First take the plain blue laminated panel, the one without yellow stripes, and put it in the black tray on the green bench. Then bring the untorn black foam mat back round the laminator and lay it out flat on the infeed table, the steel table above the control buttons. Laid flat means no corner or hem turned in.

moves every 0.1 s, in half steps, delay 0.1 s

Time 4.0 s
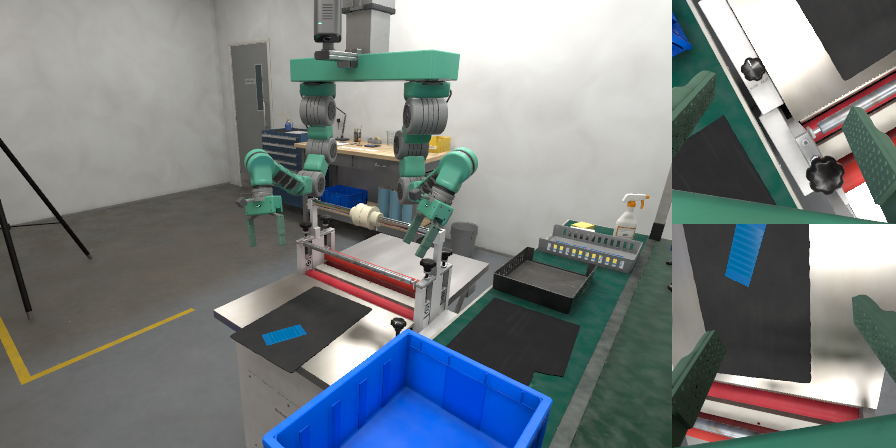C519 R445613527509594469413523543104e472588629 L551601495457589489488506599104e567584587

hold
R500496500 L500496500
R500486500e500486500 L500486500e500486500
R500472500e500472500 L500472500e500472500
R500460500e500460500 L500460500e500460500
R500452500e499456498 L500450500e501456497
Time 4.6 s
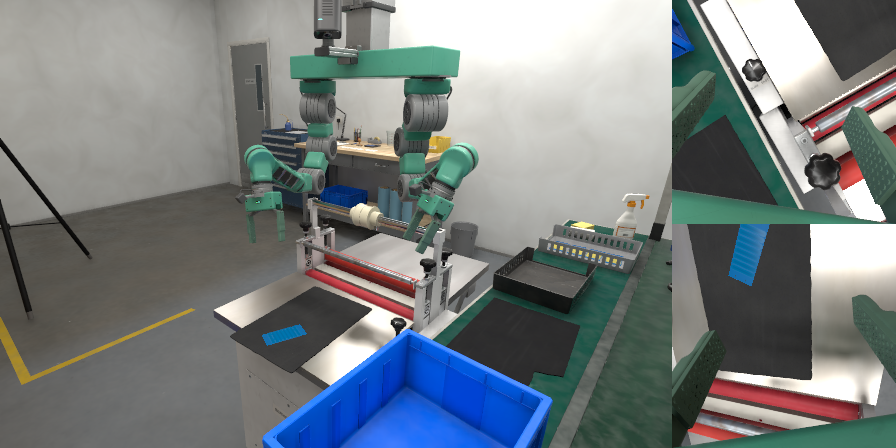C519 R445608527509594469413523543104e472583629 L551596495457589489488506599104e567579587

R500446500e498454497 L500446500e501452497
R500448500e499452498 L500448500e501452497
R500454500e500452500 L500456500e500454500
R500454500e500454500 L500454500e500454500
R500454500e500454500 L500454500e500452500
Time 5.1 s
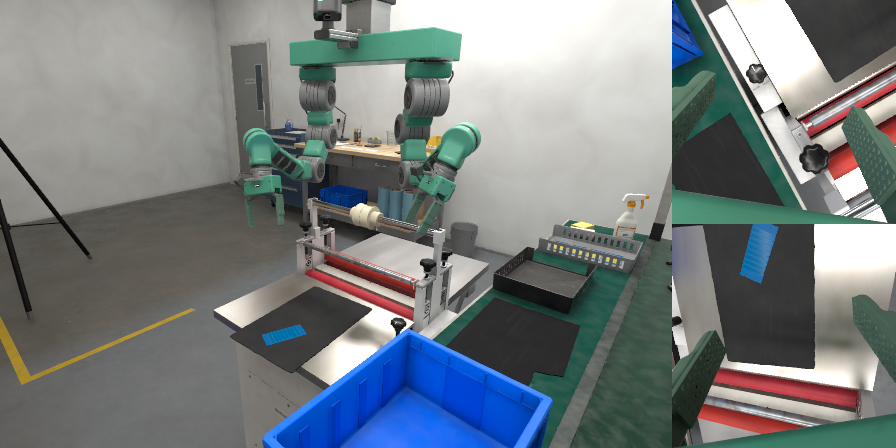C519 R445595527509594469413523543104e472571628 L551583495457589489488506599104e567567586

R500454500e500454500 L500454500e500452500
R500454500e500452500 L500454500e500454500
R500454500e500452500 L500454500e500452500
R500454500e500452500 L500454500e500454500
R500456500e500454500 L500456500e500454500
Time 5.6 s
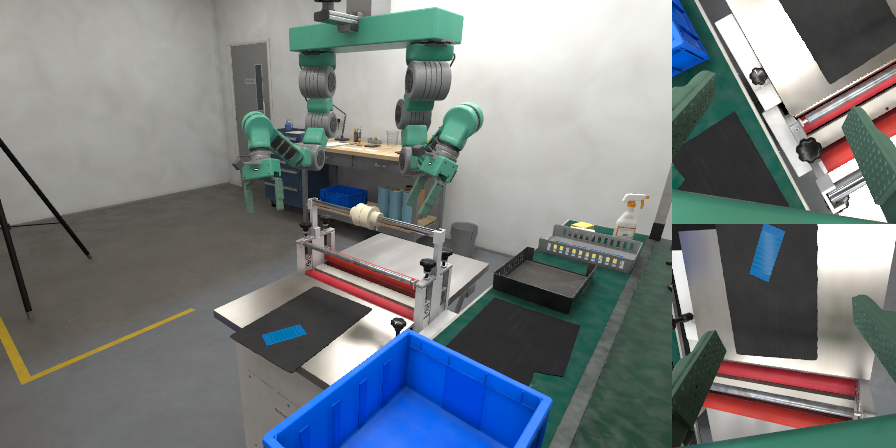C519 R445584527509594469413523543104e472561628 L551572494457589489488506599104e567557586

R500460500e501456502 L500460500e499456503
R500470500e502460503 L500470500e499460506
R501484502e502476503 L501484502
hold
R500500500
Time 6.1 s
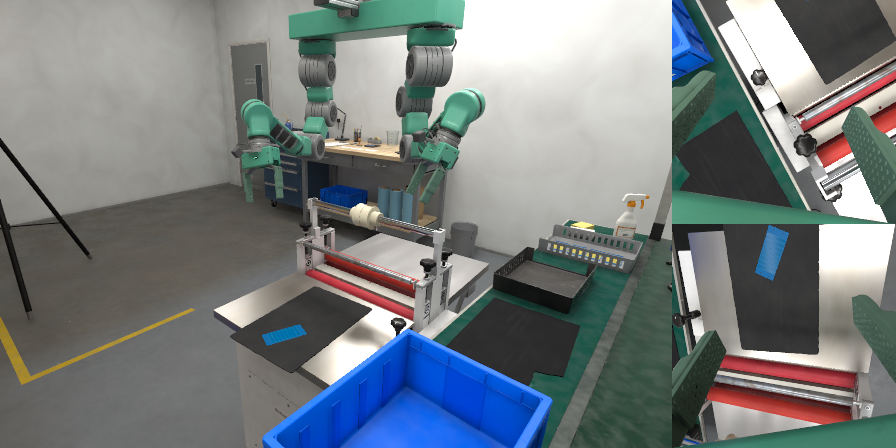C519 R445577527509594469413523543104e472551629 L551565495457589490488506599104e567547587

hold
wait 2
B500501499
B503504491
B508509478
B514516462
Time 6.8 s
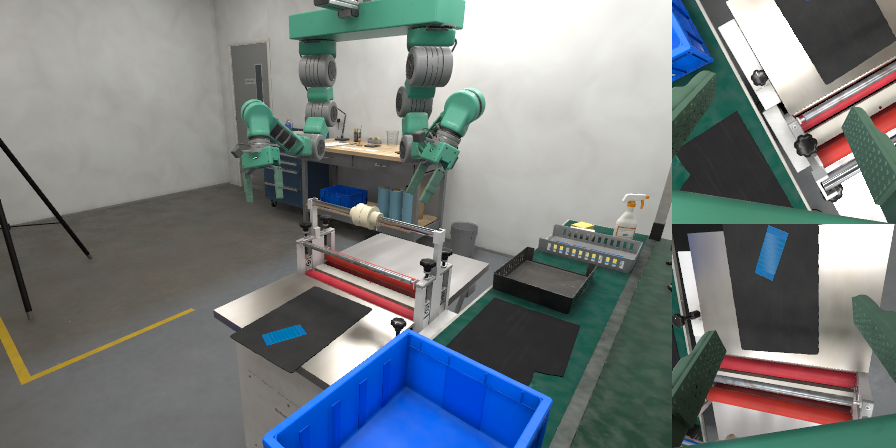C519 R445577528509594469413523544104e472551629 L550565494457589490489506599104e567547586

B519521450
B524525439
B526528432
B527529429
R500500500 B528529428
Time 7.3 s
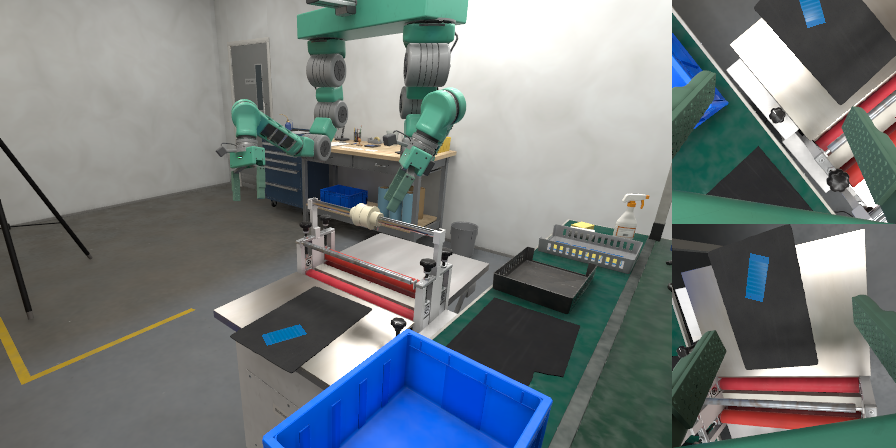C519 R429577529502594467425523562104e480551621 L525565473455590500512506599104e561547556

B526528432
B523525438
B520521448
B515517460
B510511474
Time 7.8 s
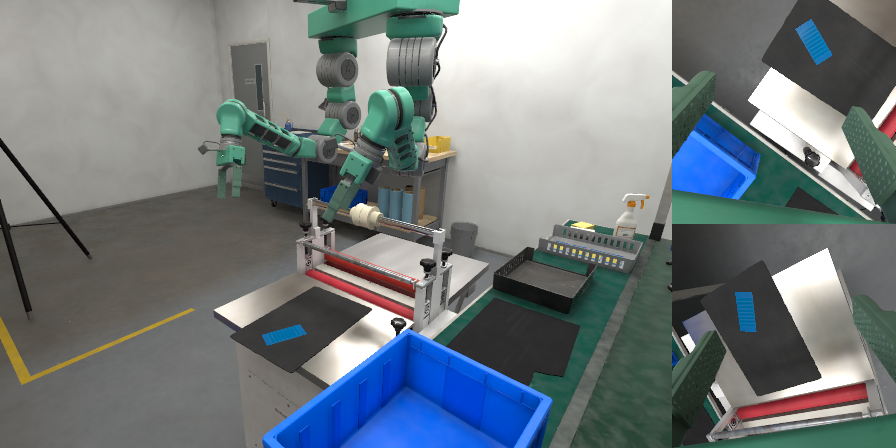C519 R414577535494594467441523578104e484551613 L494565458457590510534506594104e549547532

B504504489
hold
hold
hold
hold
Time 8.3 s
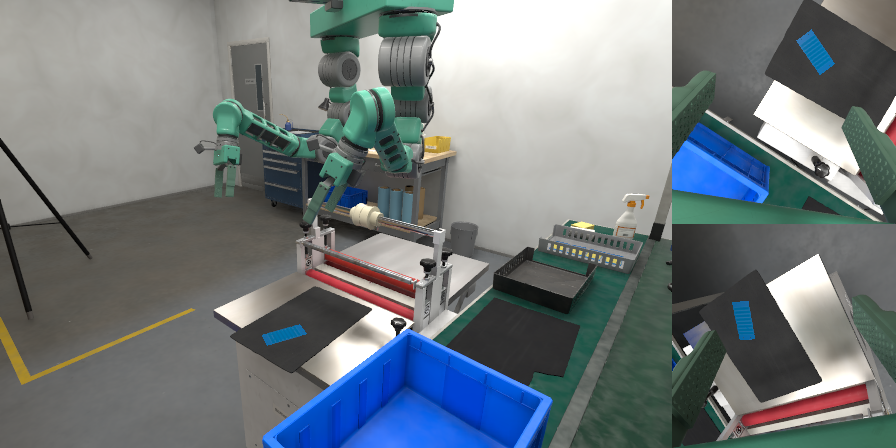C519 R412577536493594468444523580104e484551612 L489565457457589512537506593104e548547530

hold
L497516502499494496494
L493532504499490491482
L490552507498484487500
L487566506498478482469
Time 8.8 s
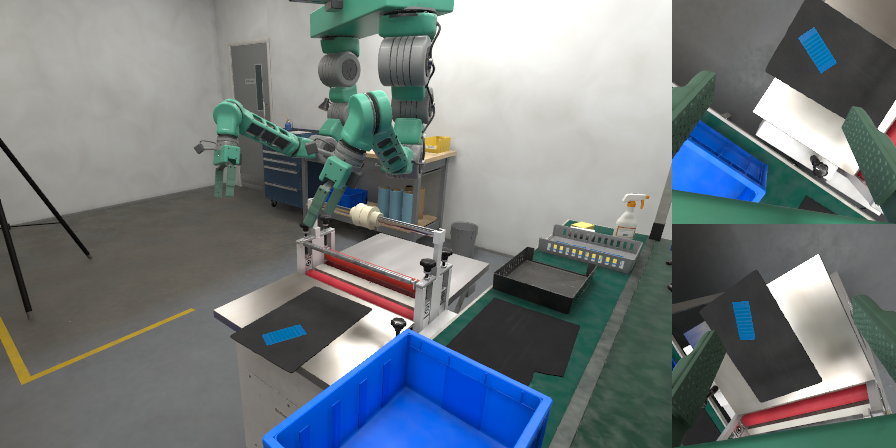C519 R412577536493594468444523580104e484551612 L489568457459591510534505594104e549548531

L484576508498474479500
L483582511497472478465
L481584511495472479500
L477588513492470484500
L471590515489468491500
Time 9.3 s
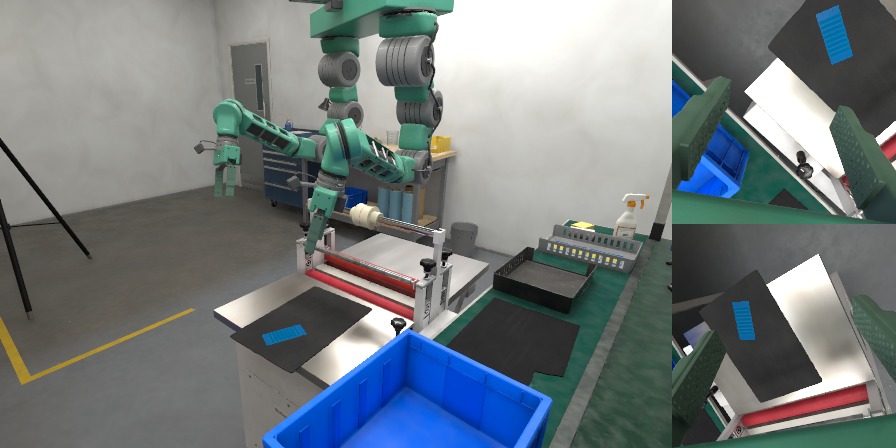C519 R412577536493594468444523580104e484551612 L484590459476597499511504599071e556552532

L467592520485468496500
L464592522483468500500
L462588526482470502500
L459588532485472513500
L454588539486474522500
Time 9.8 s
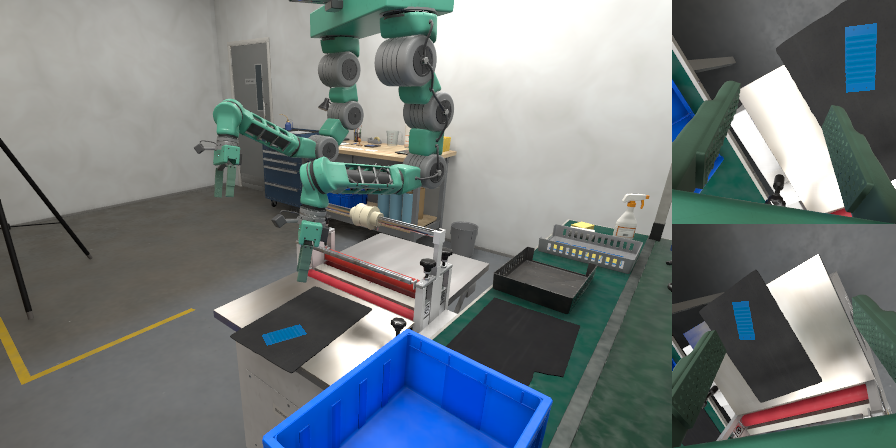C519 R412577536493594468444523580104e484551612 L476611464482597482486516598066e564554531

L454586543488476525500
L453582549491478526500
L455576555499482530500
L458572560506488534500
L463568559510490537500
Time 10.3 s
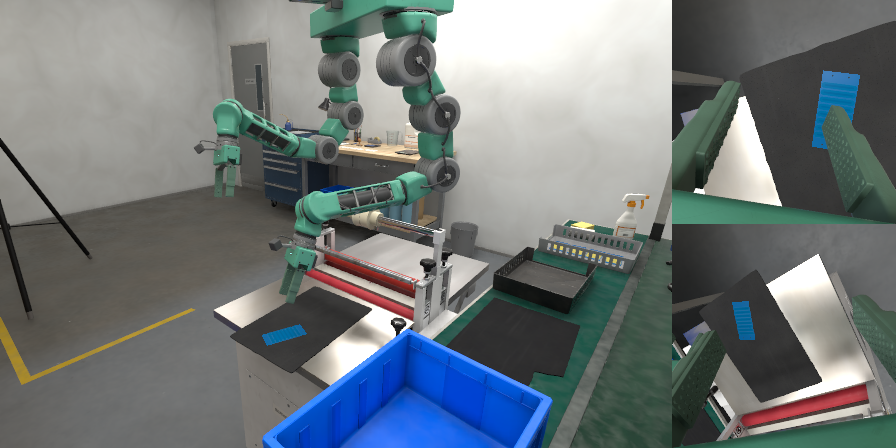C519 R412577536493594468444523580104e484551612 L463634477466589469462517591066e573555525

L466566557511492534500
L473572550509492528500
L484578540507494522500
L496578522
L506572508
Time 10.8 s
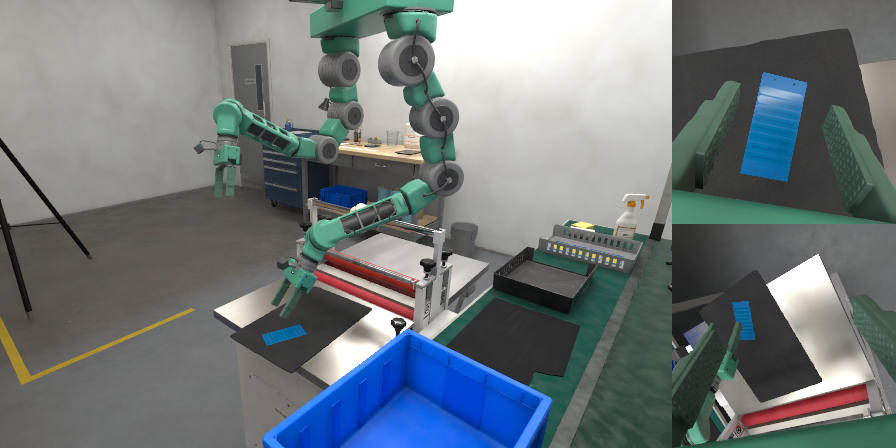C519 R412577536493594468444523580104e484551612 L456653490447580472454501589066e571557520

L507556500
L506538498
L505520497
L502508499
hold
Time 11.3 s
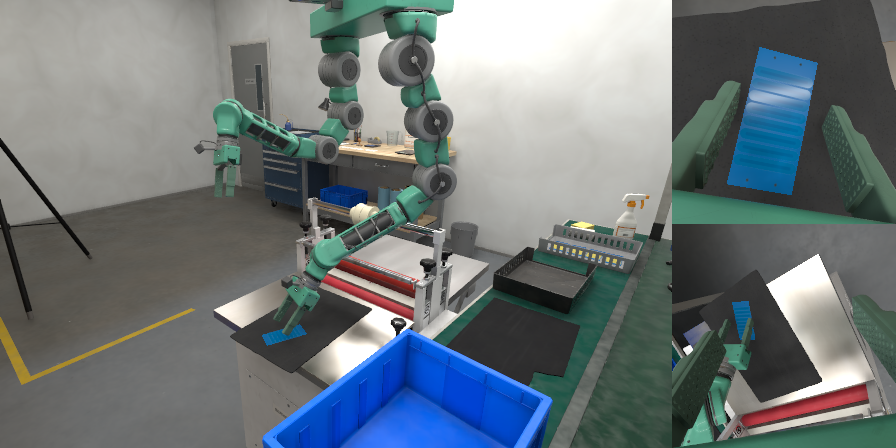C519 R412577536493594468444523580104e484551612 L458663490447580472454500589066e568558520

hold
hold
L500502500
L502506499
L501510497500502500500
L501510497
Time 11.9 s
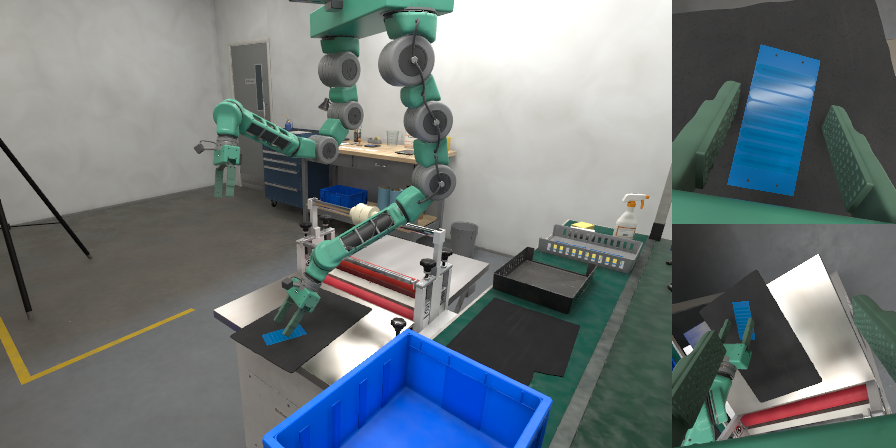C519 R412577536493594468444523580104e484551612 L458664490447580472454500589066e568559520

L501510497
L500508500
L500508500
L500506500
L502506499
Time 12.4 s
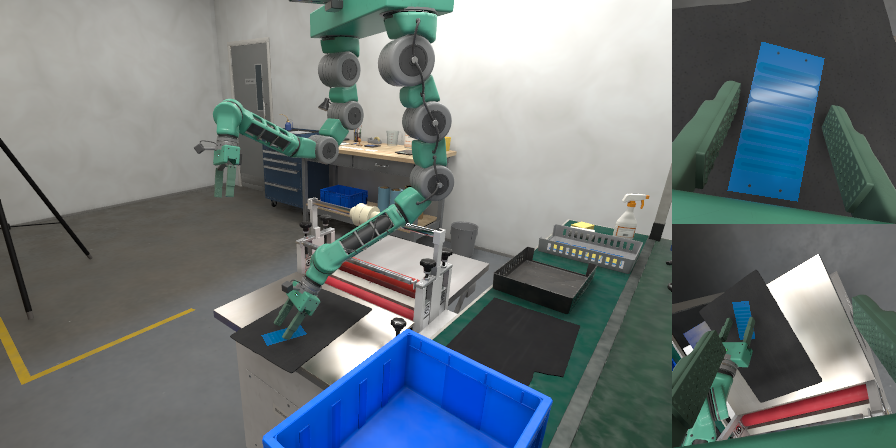C519 R412577536493594468444523580104e484551612 L458667489447580473454500589066e566559520

L500506500
L500506500
L498506501
L500506500
L500506500
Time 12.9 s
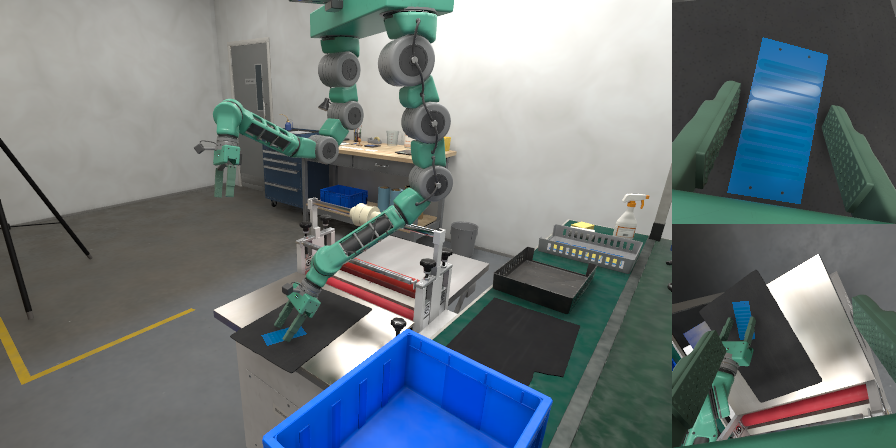C519 R412577536493594468444523580104e484551612 L458668489447580473454500589066e565559520

L500506500
L500500500
hold
hold
L500500500
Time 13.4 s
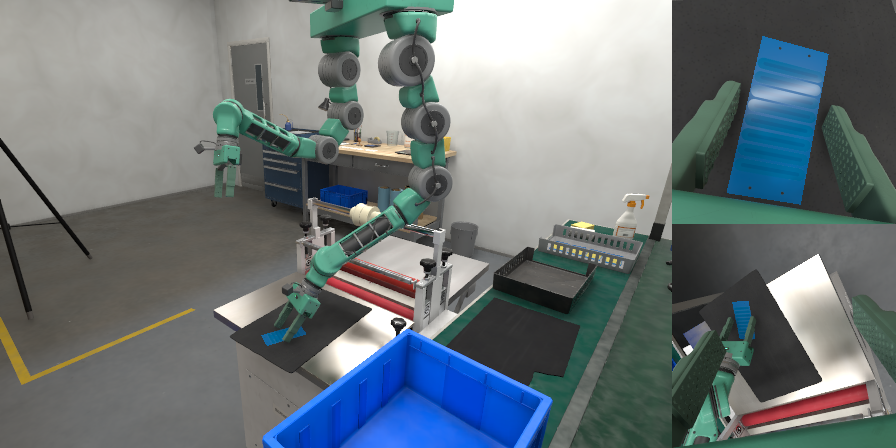C519 R412577536493594468444523580104e484551612 L458668489447580473454500589066e565560519

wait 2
L501504502
L501506502500500500490
L503506501500500500490
L503506501500500500490
hold
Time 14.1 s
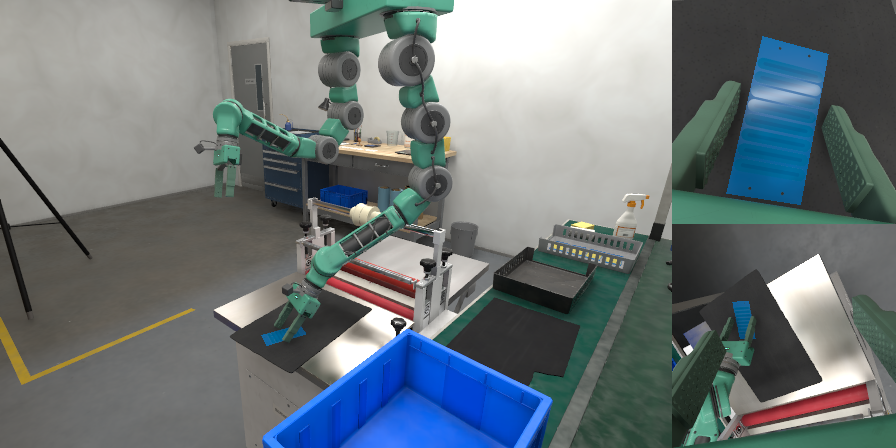C519 R412577536493594468444523580104e484551612 L458668489446580472454500589064e565560519

L503504501500500500490
L503504501500500500490
L501502502500500500490
hold
L500500500500500500497
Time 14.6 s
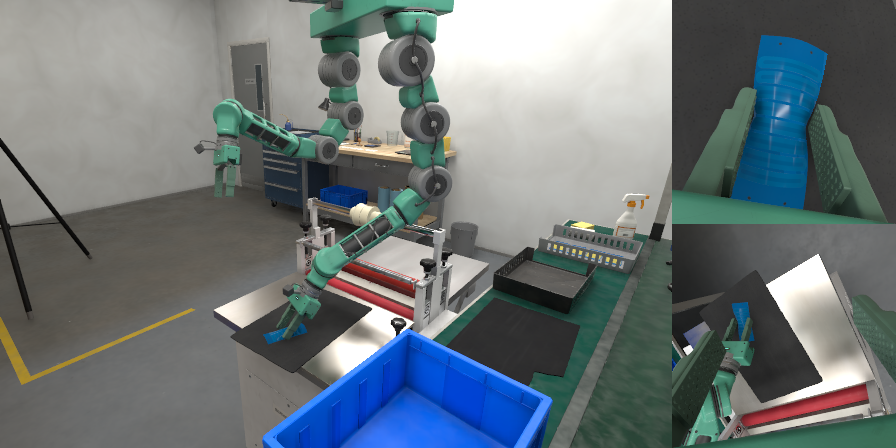C519 R412577536493594468444523580104e484551612 L458669489446580472454500589042e565560519

hold
hold
hold
hold
L500488500
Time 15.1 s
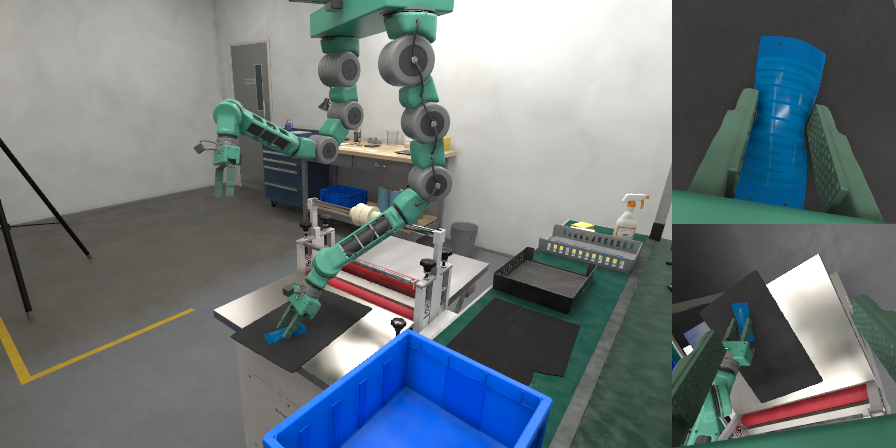C519 R412577536493594468444523580104e484551612 L458669489446580472454500589039e565560519

L500474500
L500454500
L499436498
L503416486500496500500
L505404472500490500500
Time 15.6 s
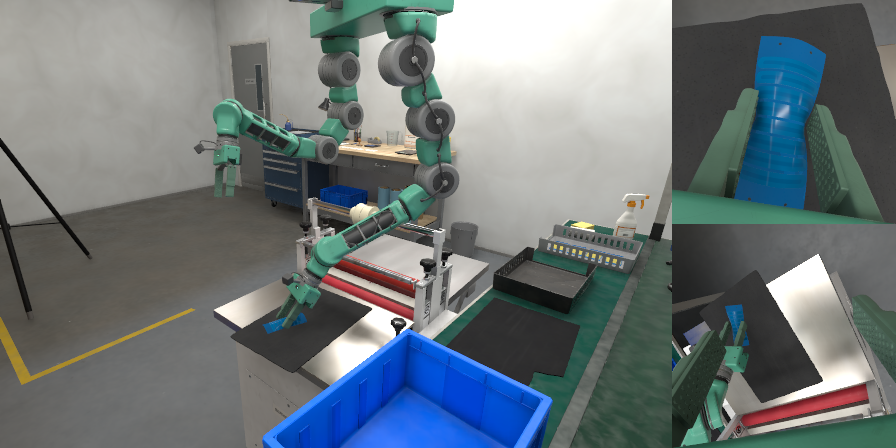C519 R412577536493594468444523580104e484551612 L458658489446580472454500589039e570558520

L510400457500480500500
L514404445500472500500
L517406436500470500500
L517408433500468500500
L517410433499468498500
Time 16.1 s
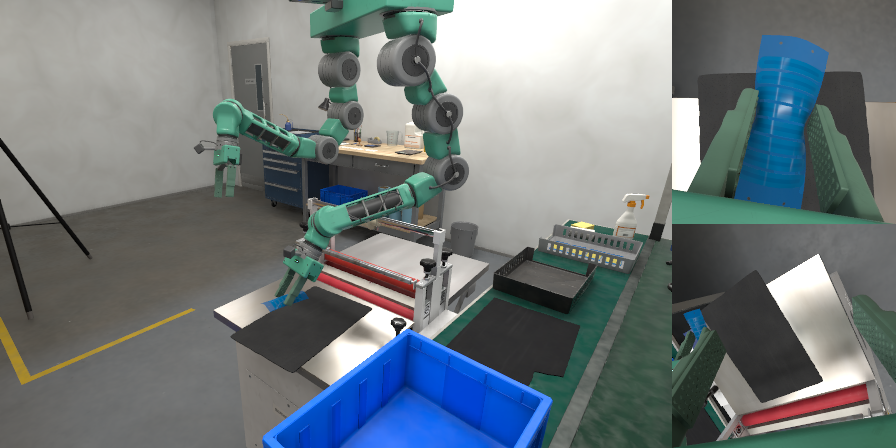C519 R412577536493594468444523580104e484551612 L462633476453580463437499578039e577553525

L517408433499468498500
L517408433500468500500
L518412434500470500500
L516422441499474498500
L514434452499478498500
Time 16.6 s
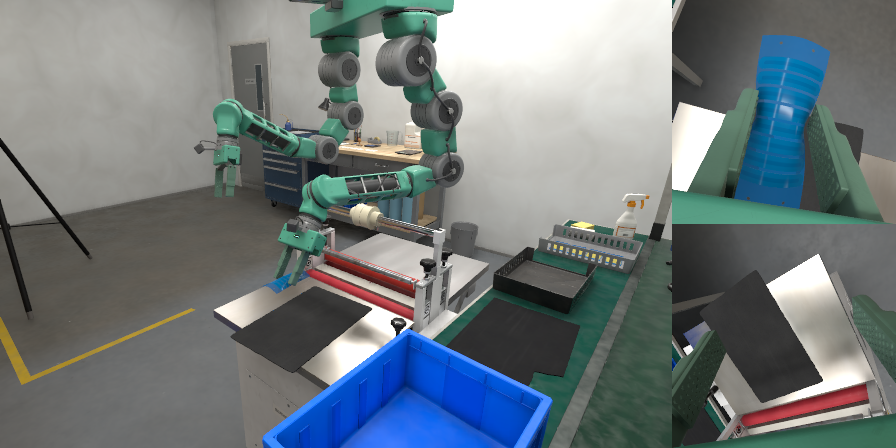C519 R412577536493594468444523580104e484551612 L466610460464580452419499559039e575552530

L508452466500482500500
L506468477500488500500
L503482486500494500500
hold
L500500500499498498500
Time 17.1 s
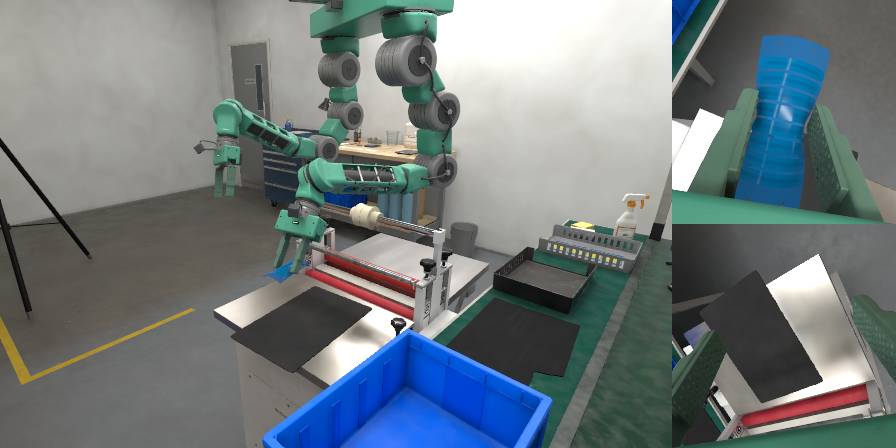C519 R412577536493594468444523580104e484551612 L468601453470580448413499549039e570553531

hold
L500502500500500500500
hold
B498500502
B492500509
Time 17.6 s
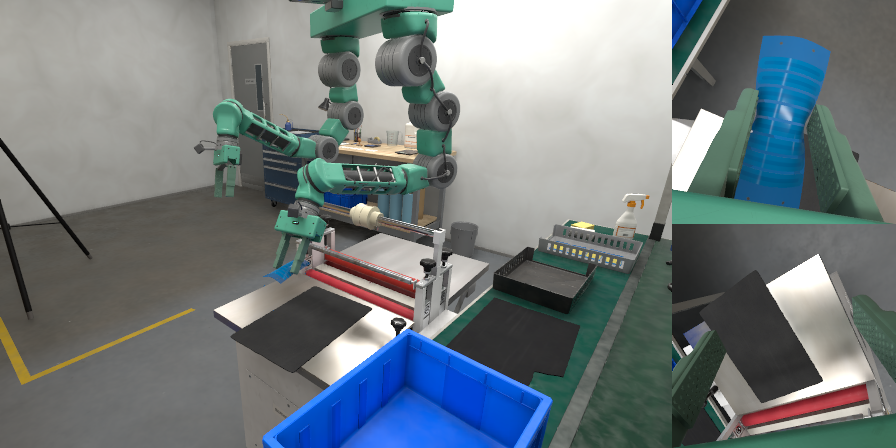C519 R412576536493594468444523579104e484551612 L468601453471580448413500549039e571553530

L501500502 B484500520
B475499530
B466499540
B458499549
B451498557
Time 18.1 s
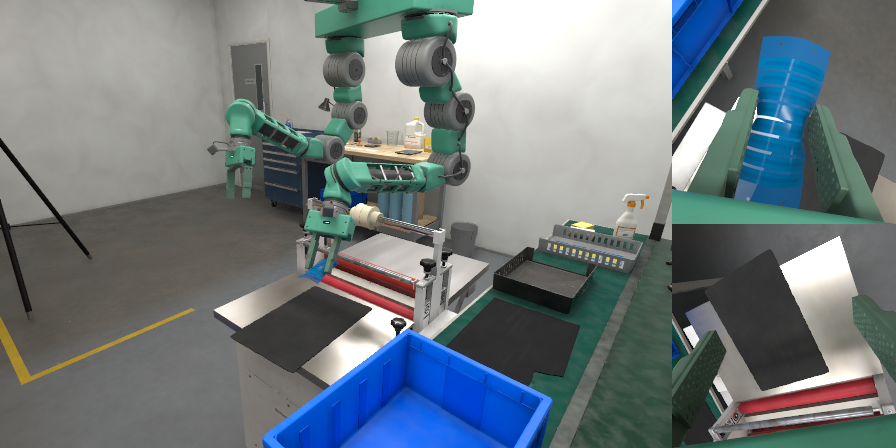C519 R427576530497594467436523573104e490551613 L492601453476580445408500539039e583553539

B446497563
B442497569
B438496574
B435496578
B433495580
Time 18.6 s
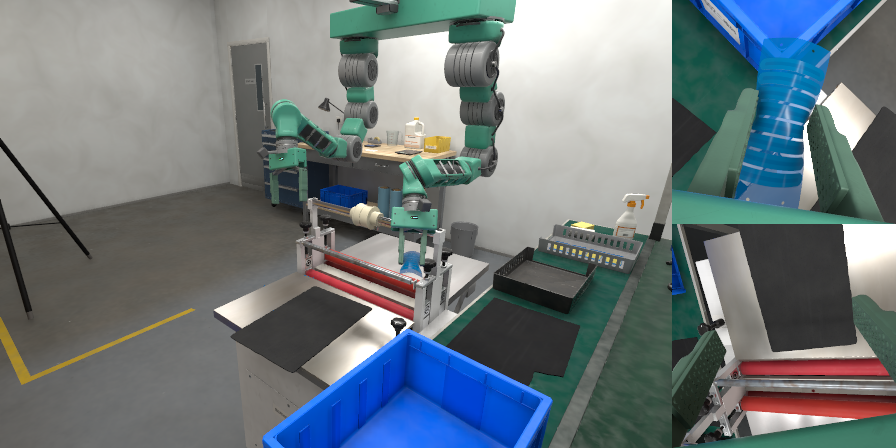C519 R474576521506595468418523552104e511551620 L558601466493580441401500511039e623553577

B434495579
B434495579
B436496576
B439497572
B445497566
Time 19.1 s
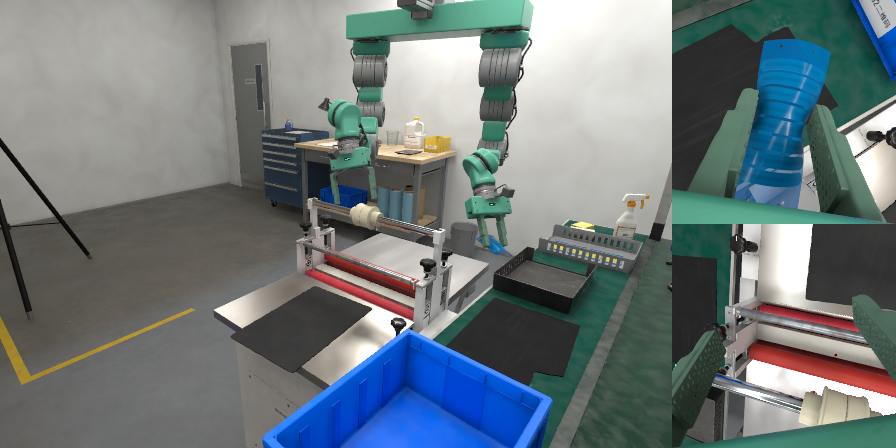C519 R517577526514595471407523528104e526551629 L613601495509580441401500485039e644553614

B449497561
B455498554
B463499545
B470499536
B478499525
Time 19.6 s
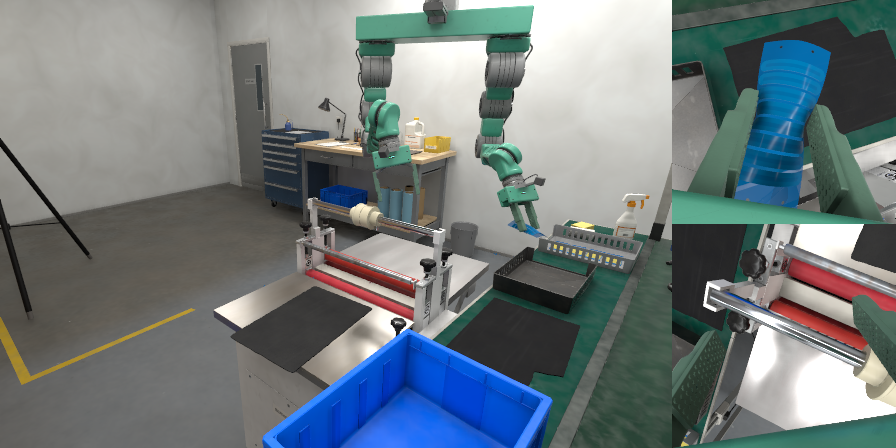C519 R551577538520595474403523508104e538551642 L650601528521580444407500464039e656553656

B487500515
B495500506
hold
hold
hold
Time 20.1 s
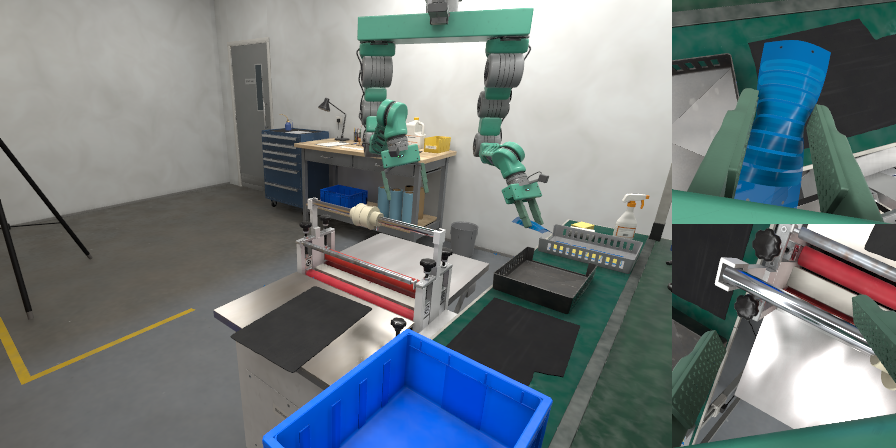C519 R554576540521594475403523505104e539551644 L654601533523580445408500461039e656553661

hold
L515510512500494500500
L531522525500486500500
L550538541500478500500
L561546548499474498500
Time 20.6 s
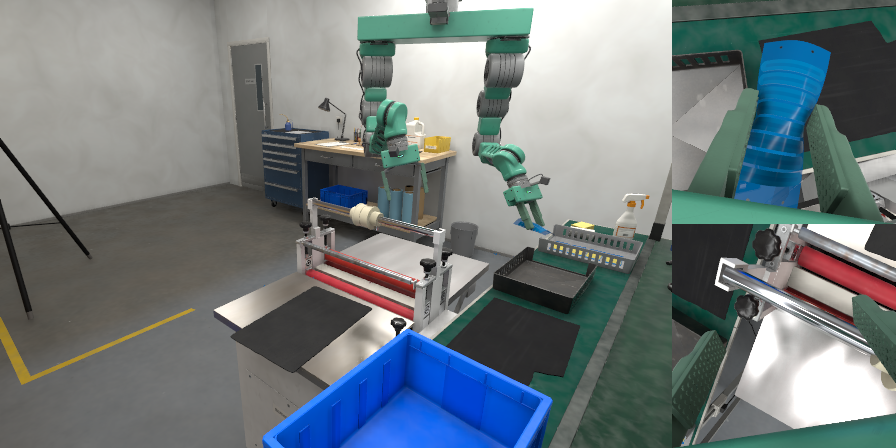C519 R554577540521594475403523505104e539551644 L660605537528580447412500453039e656552665

L570556557499474498500
L572562560499474498500
L576568562500478500500
L575568561500480500500
L572568560500482500500
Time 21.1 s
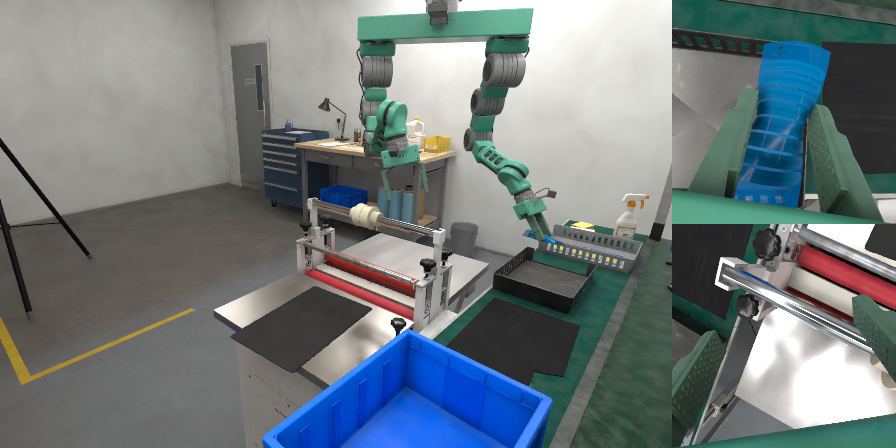C519 R554577540521594475403523505104e539551644 L679621552538580454423500436039e647548674

L568572558500484500500
L565578553499486498500
L557584546501488497500
L547594538502492499500
L539598529
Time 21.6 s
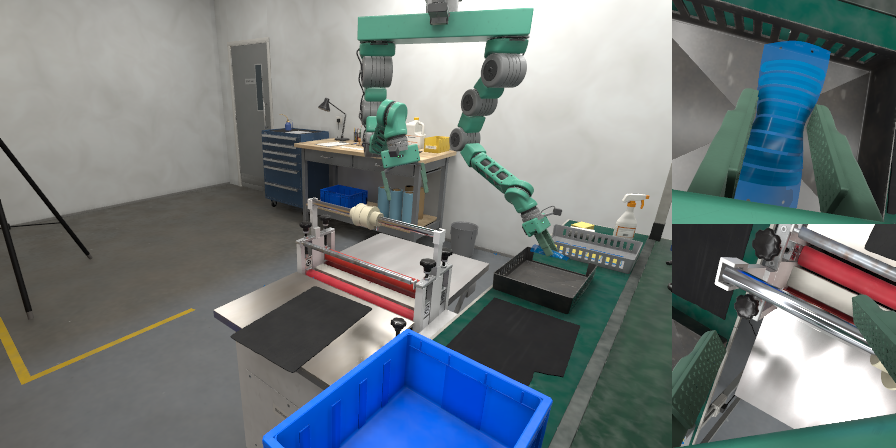C519 R554577540521594475403523505104e539551644 L694642565544580459431500428039e634549670

L527600523
L518594517
L512576511
L510560508
L506540506
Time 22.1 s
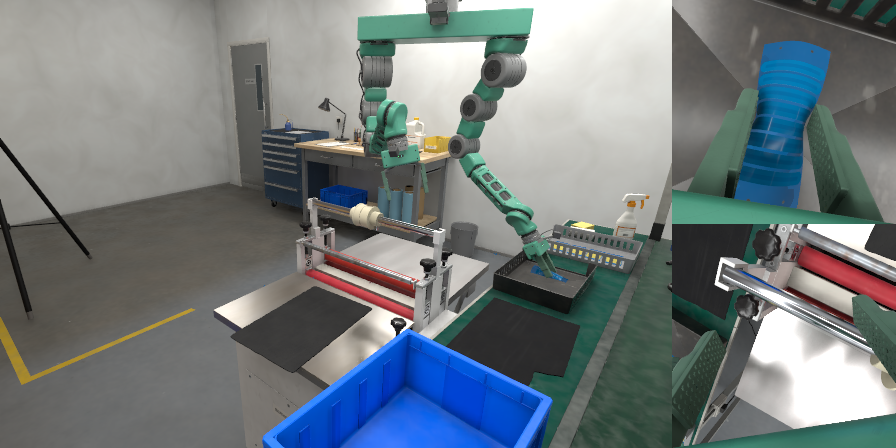C519 R554577540521594475403523505104e539551644 L699662569544580459431500427039e633554661

L505524504
L503510501
hold
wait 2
L500500500500500500526
hold
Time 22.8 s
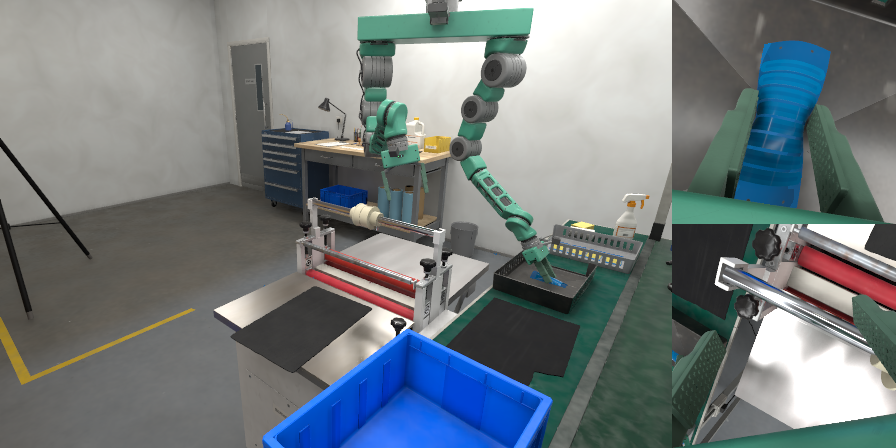C519 R554577540521594475403523505104e539551644 L700667570544580459431500427039e633556658

hold
hold
hold
hold
hold
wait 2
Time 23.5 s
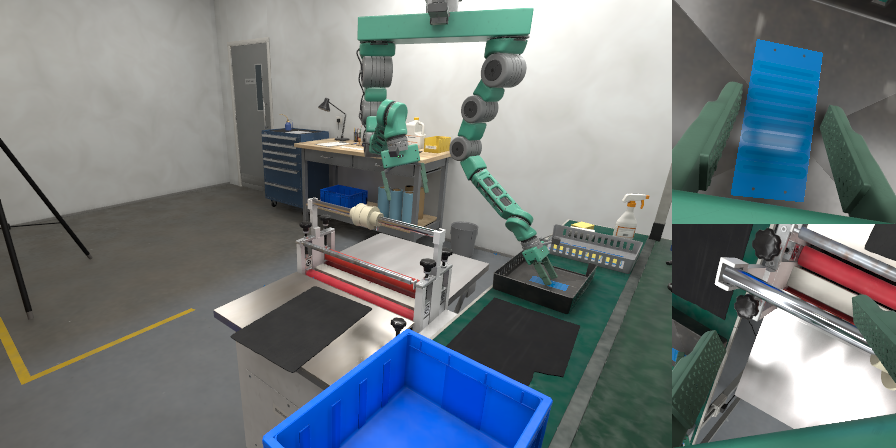C519 R554577540521594475403523505104e539551644 L700667570544580459431500427065e633556658

hold
L498490501
L497472502
L496450505
L493430507
L493412507
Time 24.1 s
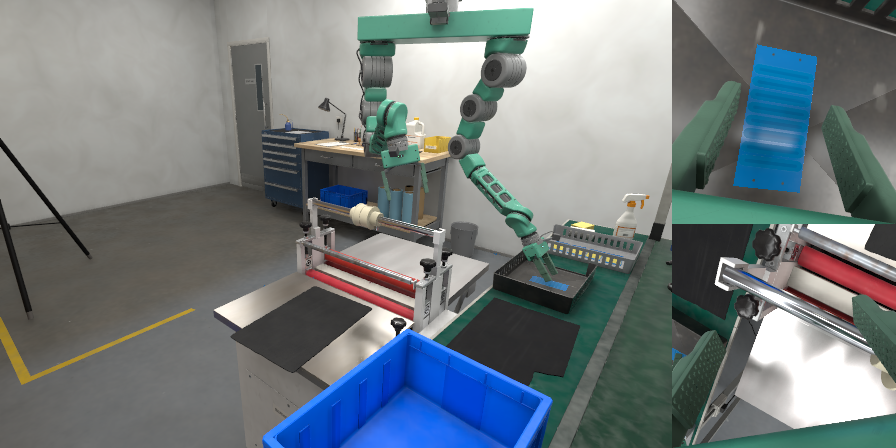C519 R554577540521594475403523505104e539551644 L699662570544580459431500427065e632554661

L494404509
L498398508499494498500
L504400509499486498500
L509398510500476500500
L515400512501470502500
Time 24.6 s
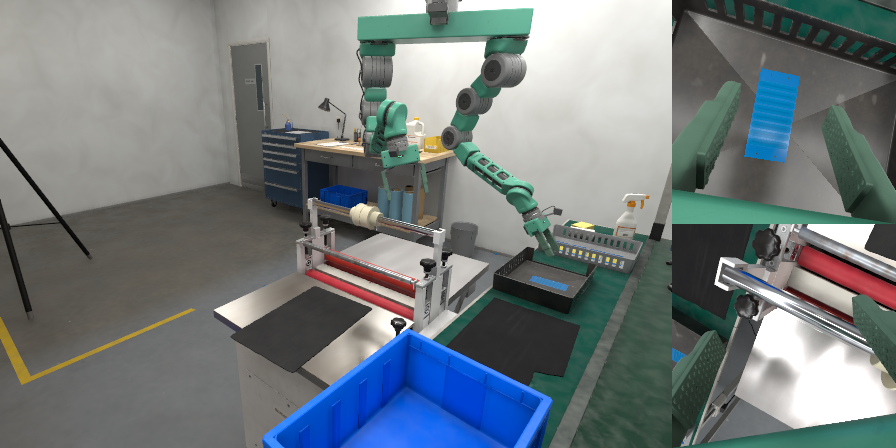C519 R554577540521594475403523505104e539551644 L698635573547579461436500423065e627544674

L517404510500468500500
L517418510500472500500
L513438508500478500500
L511456505500484500500
L507474503500490500500
